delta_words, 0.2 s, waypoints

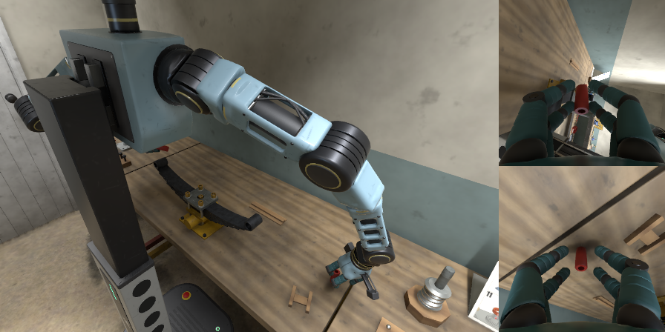R 290 675 472, -7 95 29, -97 0 -23, 35, tips 19 -26 131, 19 26 131, -19 26 131, -19 -26 131. L -377 503 981, 92 34 -18, 35 -94 -2, 18, tips 19 17 131, 19 -17 131, -19 -18 131, -19 18 131. Base. Camera 740, 1 52 85, 100 -2 0

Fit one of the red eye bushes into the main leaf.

R right 0 tipaway 0 close 1i500500500m500500500r500500500 L left 30 near 49 tipaway 3 ccw 11 tipright 5 open 1t500500500i500500500m500506498r500495499 B500500500
